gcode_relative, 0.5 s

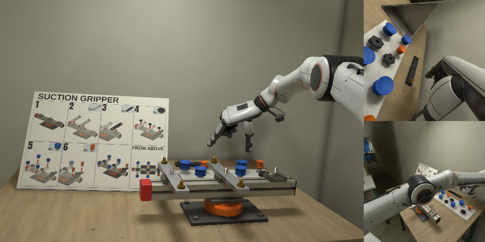R 811 -387 84, 37 -16 -92, 60 80 10, 89, tips 21 -10 176, 21 138 179, 9 62 106, -14 57 94, -31 55 84. Base. Camera -34 497 363, 78 -60 -16, -60 -80 6

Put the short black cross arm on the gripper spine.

G91 G1 X4.8 Y13.5 Z1.0 A6.0 B3.2 C-11.9 S56.6
M100 (thumb) 0.2 20.9 0.4
M100 (index) 0.1 -17.7 0.5
